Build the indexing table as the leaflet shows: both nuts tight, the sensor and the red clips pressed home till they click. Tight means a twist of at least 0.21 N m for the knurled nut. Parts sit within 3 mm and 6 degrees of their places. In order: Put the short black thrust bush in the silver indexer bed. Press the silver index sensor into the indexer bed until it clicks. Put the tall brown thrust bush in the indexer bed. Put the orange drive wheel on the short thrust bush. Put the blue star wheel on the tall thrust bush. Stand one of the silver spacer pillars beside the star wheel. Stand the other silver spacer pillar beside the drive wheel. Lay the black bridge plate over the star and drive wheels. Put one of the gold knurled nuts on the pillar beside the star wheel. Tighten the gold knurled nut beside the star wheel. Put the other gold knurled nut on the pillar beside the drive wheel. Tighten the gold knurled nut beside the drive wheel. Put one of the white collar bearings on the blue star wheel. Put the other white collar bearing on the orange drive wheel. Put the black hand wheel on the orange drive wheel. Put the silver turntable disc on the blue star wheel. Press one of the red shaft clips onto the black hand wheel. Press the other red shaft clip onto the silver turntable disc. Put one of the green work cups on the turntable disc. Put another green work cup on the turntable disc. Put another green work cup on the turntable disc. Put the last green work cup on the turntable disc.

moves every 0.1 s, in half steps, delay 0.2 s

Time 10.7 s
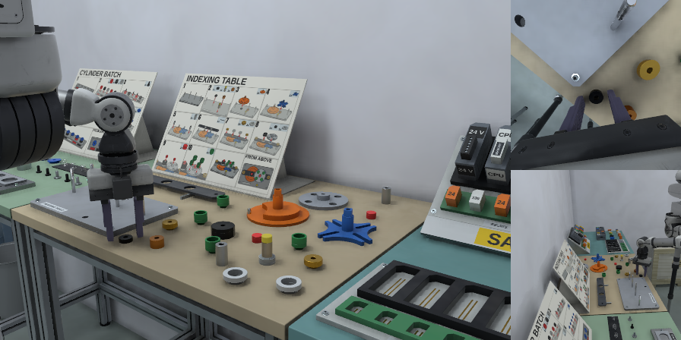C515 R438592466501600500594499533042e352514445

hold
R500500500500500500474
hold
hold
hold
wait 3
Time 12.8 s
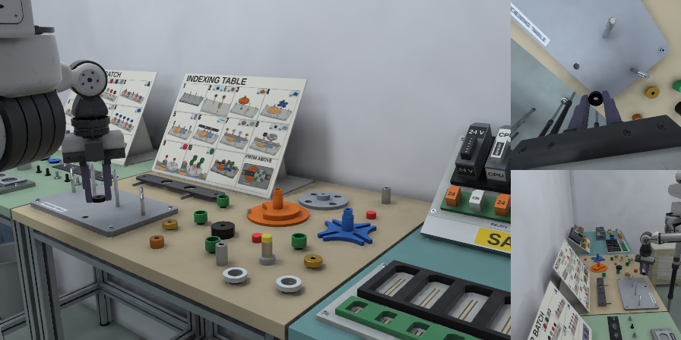C515 R421578483501600500594499533025e346509433

R465460602500500500500
R472462602
R478474592
R483486578
R490504553
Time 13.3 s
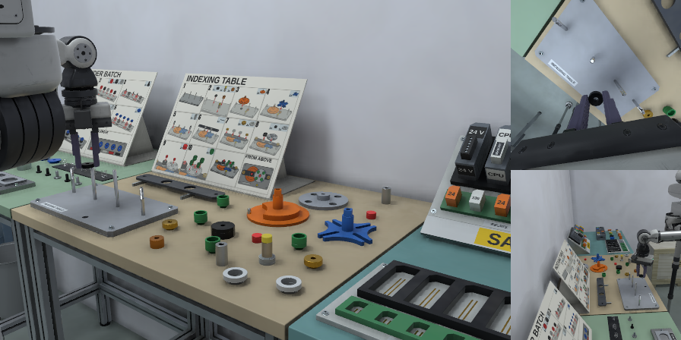C515 R410567508501600500594499533025e350506440

R496516530
R497516511
R499506503
R500500500
hold
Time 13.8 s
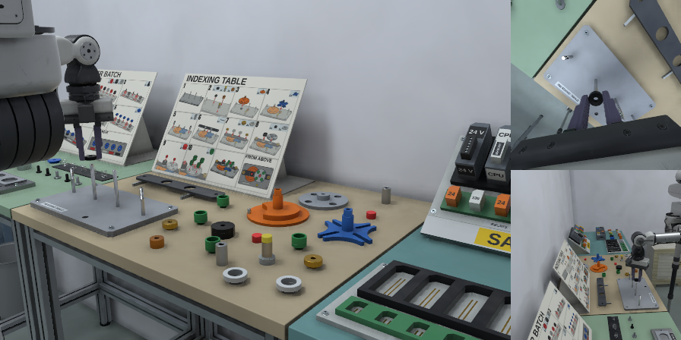C515 R407568520501600500594499533025e354508447

hold
R500502500
R499506503
R499508503
R499508503
R501508502
R500510500
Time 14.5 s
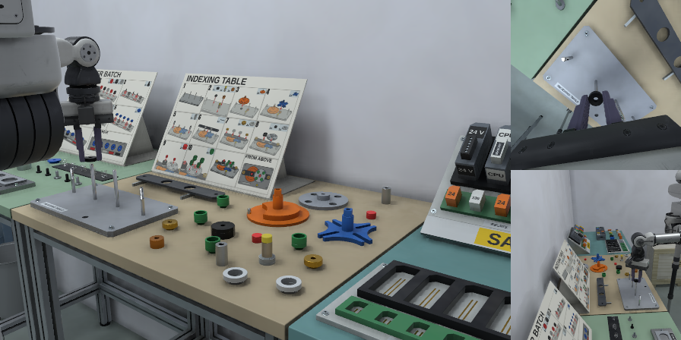C515 R407569521501600501594499533025e354508447

R500510500
R500508500
R500508500
R500508500
R500506500
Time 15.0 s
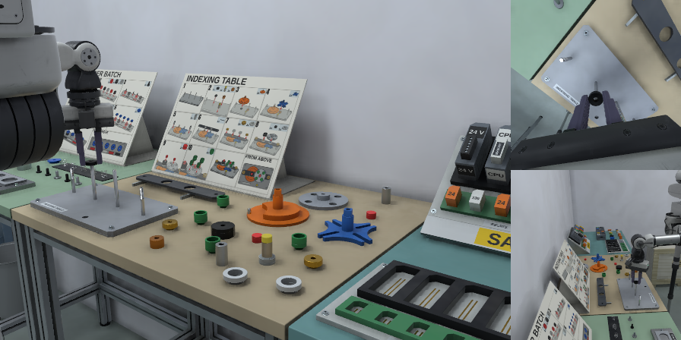C515 R407571521501600501594499533025e354509447

hold
hold
hold
R500514500
R500532500
R500552500
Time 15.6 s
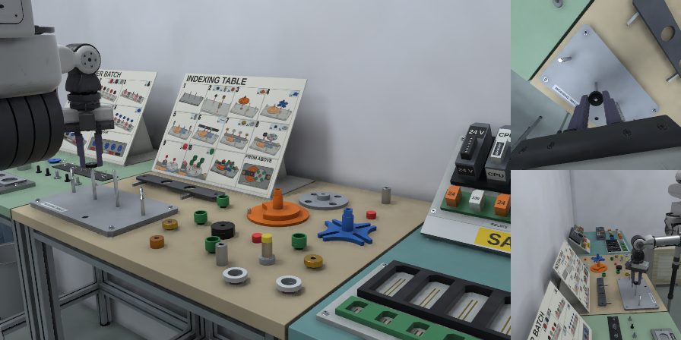C515 R407572521501600501594499533025e354510447

R500562500
R500566500
R500560500
R500544500
R500528500500500500510
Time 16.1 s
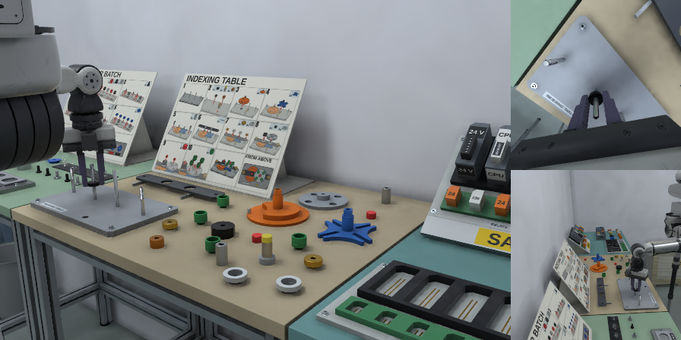C515 R407585521501600500594499533025e354516448

R500514500
hold
hold
hold
hold
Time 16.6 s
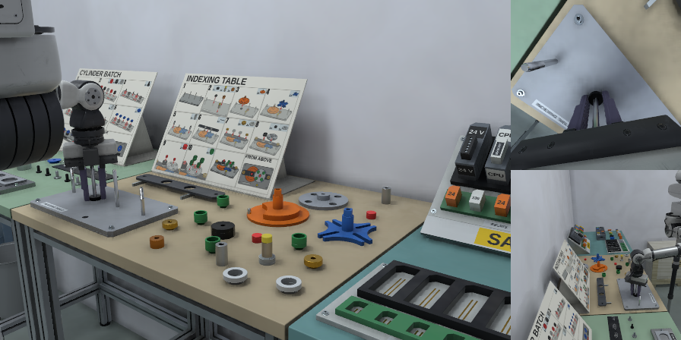C515 R407591521501600500594499533025e354519449

R500496500
R500480500
R500458500
R500428500
R504404498
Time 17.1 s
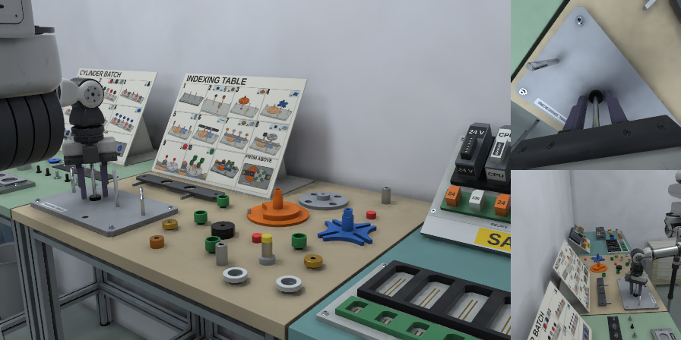C515 R407590521501600500594499533035e354519448

R517400486
R538414470
R563448449
R581480435
R589500426
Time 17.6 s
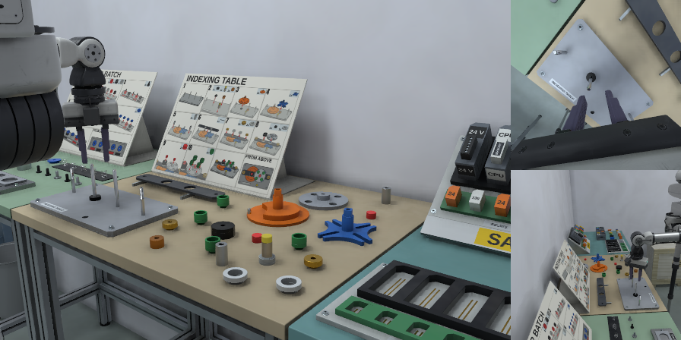C515 R412567517501600501594499533035e354508447

R591506425
R593508424
R593510424
R593510424
R592510427
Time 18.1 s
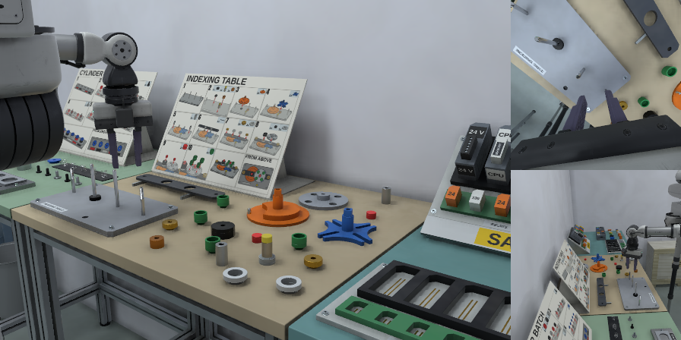C515 R435567498501600500594499533035e357503449

R592508427
R593508424500500500500
R593508424
R593508424
R592510427
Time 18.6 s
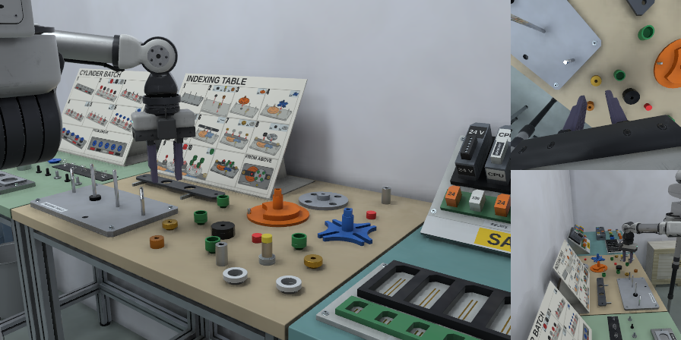C515 R458569478500600500594499533035e368500459

R594510426
R594508426
R593508424
R591512425
R588516427
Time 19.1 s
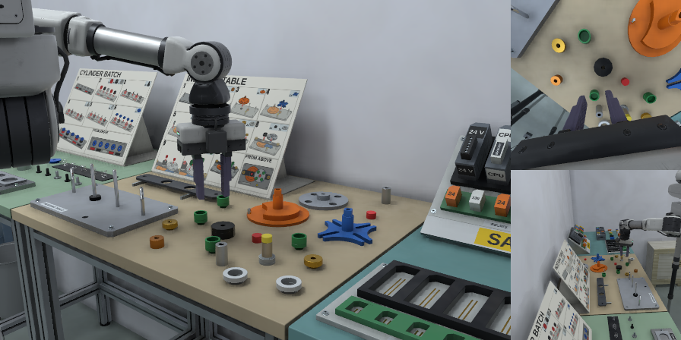C515 R482572459500600500594500533035e391497473

R579520436
R564524446
R542526465
R523524480
R510514492
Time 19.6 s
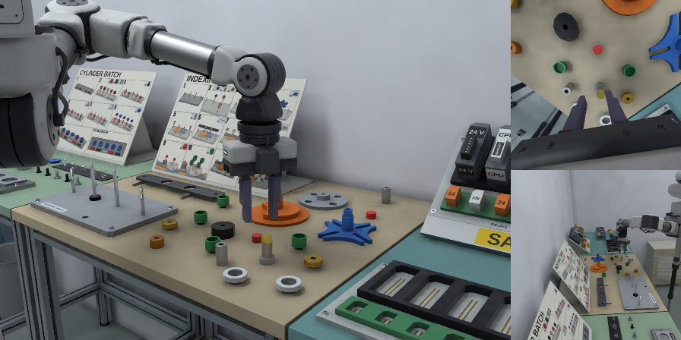C515 R501577442500600500594500533035e419497480

hold
hold
R497512504
R498524505
R497536504
R499538503
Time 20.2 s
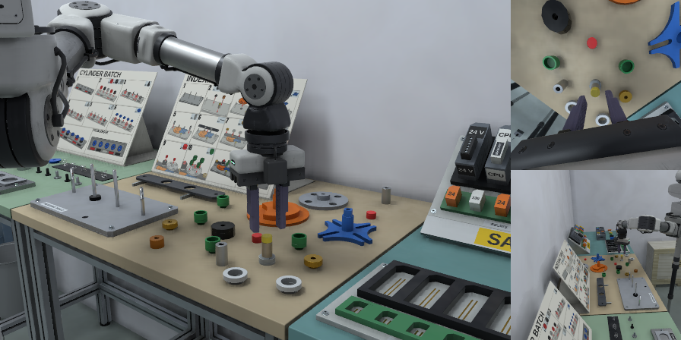C515 R503580441500600499594500533035e424499481

R500532500
R500522500
R500512500
hold
hold
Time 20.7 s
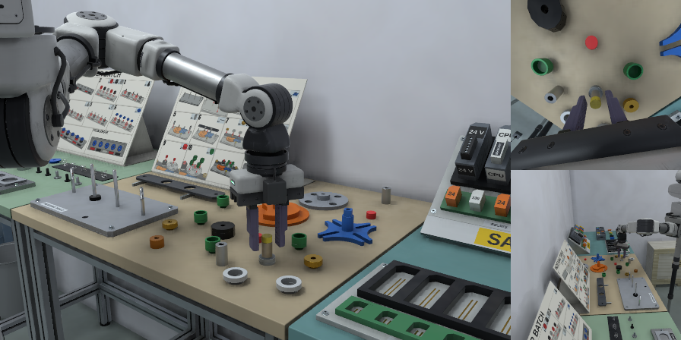C515 R503588441500600499594500533035e425503482

R500498500500500500474
hold
hold
hold
hold
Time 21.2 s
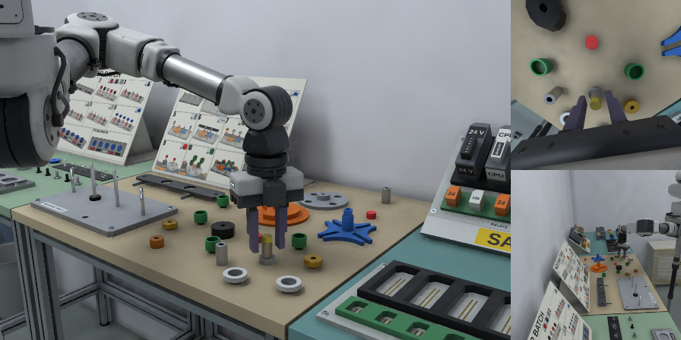C515 R503588441500600499594500533035e426504482

hold
hold
hold
R498482501
R492464507
R467456527
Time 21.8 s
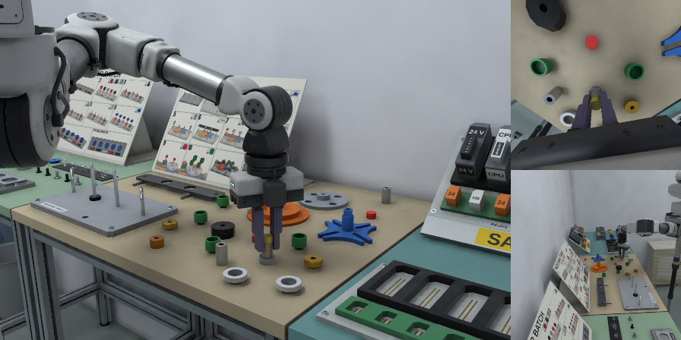C515 R503588441500600499594500533017e426504482

R438462550
R416476567
R408488573500500500500
R406496574
R405498573
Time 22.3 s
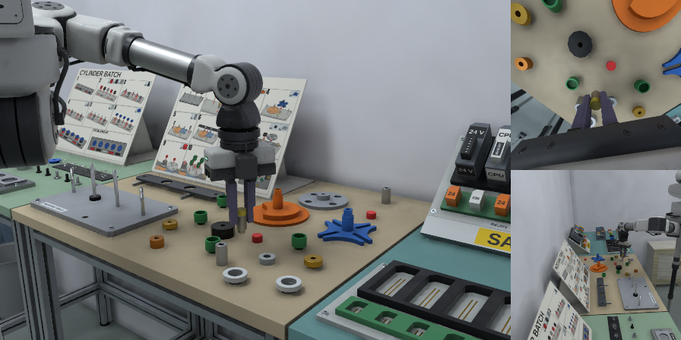C515 R490580452501600499594499533017e408499479

R403500569
R400500567
R398500563
R395498558
R394498552
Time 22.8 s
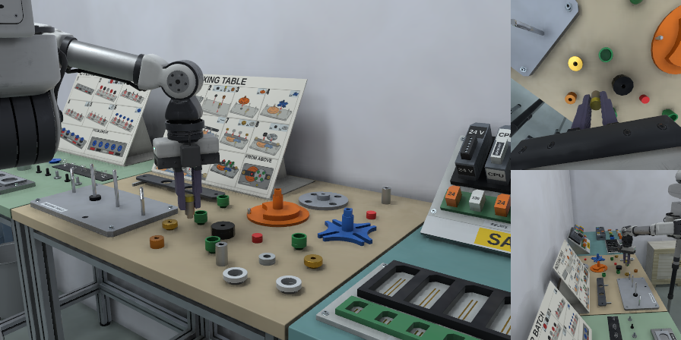C515 R468579469501600500594499533017e379500467

R391498546
R389500543
R387500539
R388504537
R390506536
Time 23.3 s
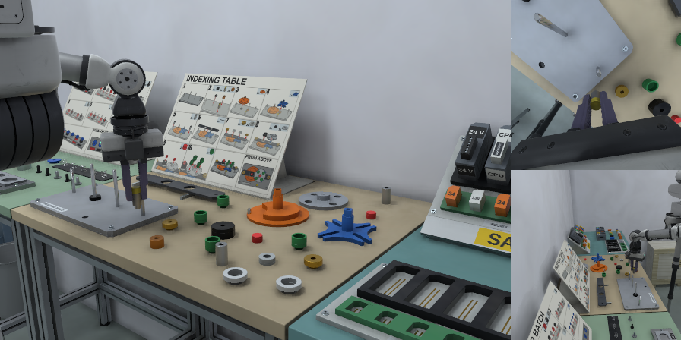C515 R438579483502600500594498533017e358502449

R403512531
R419518524
R447524516
R473522508
R490514503
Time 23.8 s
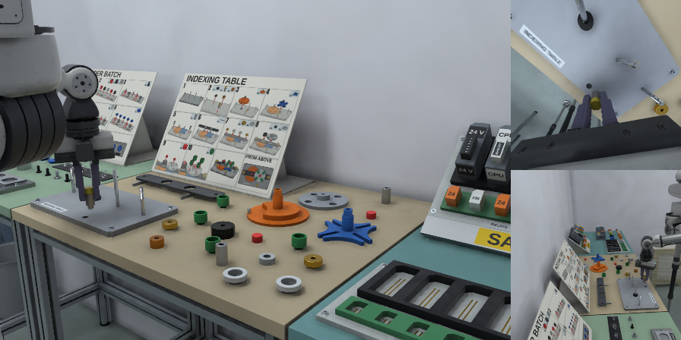C515 R413582491501600500594499533017e347505433

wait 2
R500500500
hold
R500504500
R500506500
R500508500
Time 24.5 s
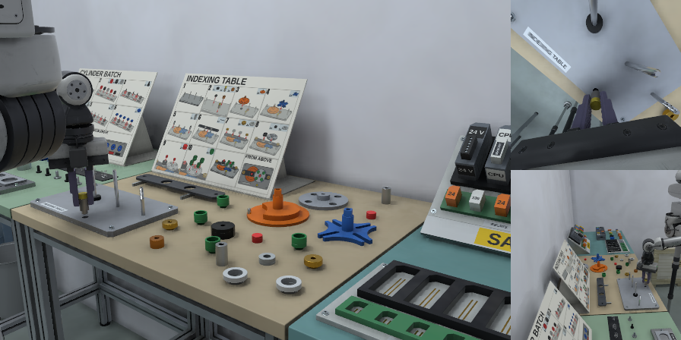C515 R411585492501600501594499533017e346506431

R500508500
R500510500
R500510500
R500508500
R500508500
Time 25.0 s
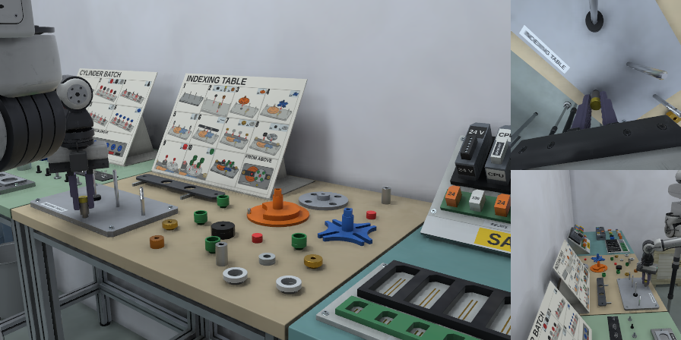C515 R411586492501600501594499533017e346507432

hold
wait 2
R500506500
R500510500
R500516500
R500520500
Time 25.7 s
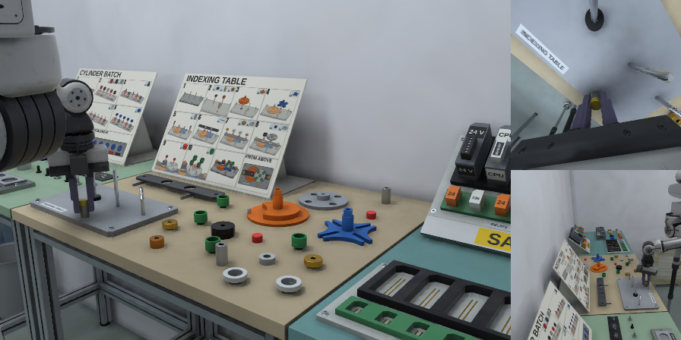C515 R411588492501600501594499533017e346508432

R500522500
R500518500
R500510500
R500502500
R500496500
R500490500
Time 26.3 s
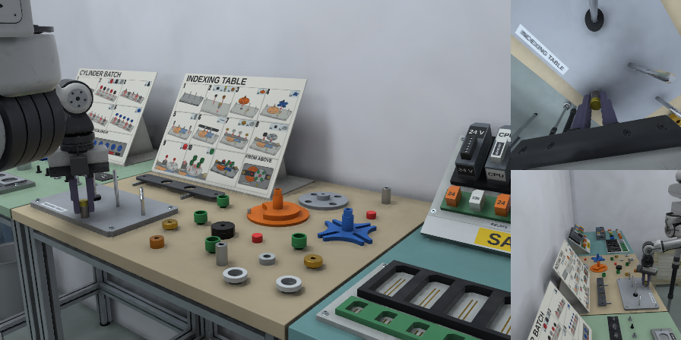C515 R411588492501600501594499533017e346508432

hold
hold
R500494500
R500500500500500500510
hold
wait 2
